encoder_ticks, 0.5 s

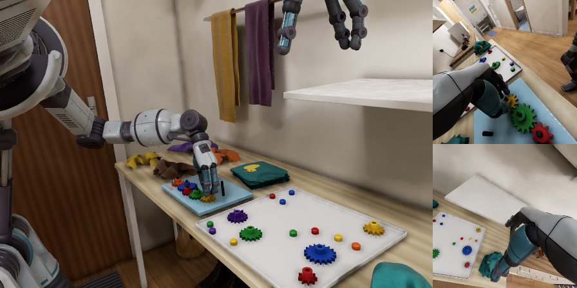R joints 127 78 -92 124 80 -80 48, 566 -352 525, 0 0 -100, 100 0 0, 119, tips 21 -14 152, 30 130 154, 6 130 155. L joints 32 48 -36 112 79 -71 -50, 506 164 64, 1 -2 -100, -4 100 -2, 20, tips 21 -38 153, 34 -79 154, 9 -78 154. Torso joints 547. Camera 165 -845 518, 35 90 -26, 92 -38 -8
3497,2930,999,3462,2962,1133,2590,119,21,-14,152,30,130,154,6,130,155,2414,2591,1638,3322,2947,1244,1474,20,21,-38,153,34,-79,154,9,-78,154,547

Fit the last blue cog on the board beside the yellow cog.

3497,2930,998,3461,2962,1134,2589,119,21,-14,152,30,130,154,6,130,155,2492,2505,1593,3311,2902,1199,1555,31,21,-32,153,34,-84,154,9,-84,154,547
